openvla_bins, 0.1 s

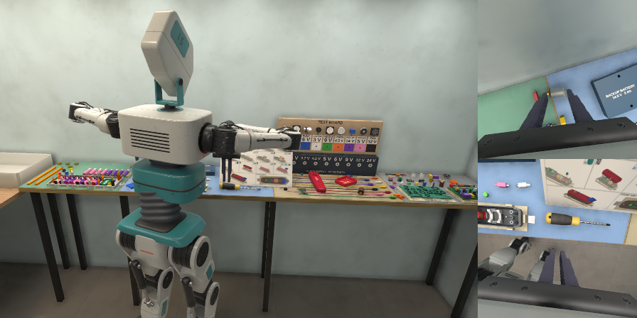R -59 99 1465, -2 93 35, 99 6 -9, 12. L -583 -2 1802, 1 85 52, 98 9 -16, 50. Base. Camera 712, 2 -93 -35

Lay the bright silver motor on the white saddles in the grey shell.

128 128 128 128 128 128 25 128 131 129 128 128 128 99 128 128 128
